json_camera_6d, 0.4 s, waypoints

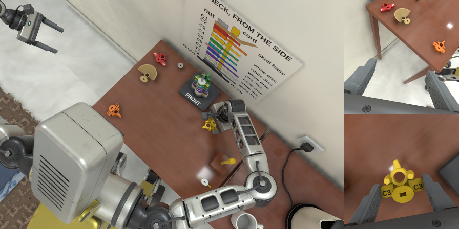R 170 40 1071, -23 30 93, -35 -91 21, 65. L -440 -285 960, 67 28 69, -17 96 -23, 80. Base. Camera 1117, 0 -23 -97
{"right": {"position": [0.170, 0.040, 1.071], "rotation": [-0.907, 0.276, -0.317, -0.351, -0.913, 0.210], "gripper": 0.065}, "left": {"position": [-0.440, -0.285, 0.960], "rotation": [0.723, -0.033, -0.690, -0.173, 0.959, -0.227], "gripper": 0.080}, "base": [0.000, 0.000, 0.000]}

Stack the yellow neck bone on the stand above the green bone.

{"right": {"position": [0.207, 0.050, 1.064], "rotation": [-0.967, -0.135, -0.215, 0.084, -0.970, 0.228], "gripper": 0.051}, "left": {"position": [-0.440, -0.285, 0.960], "rotation": [0.723, -0.033, -0.690, -0.173, 0.959, -0.226], "gripper": 0.080}, "base": [0.000, 0.000, 0.000]}
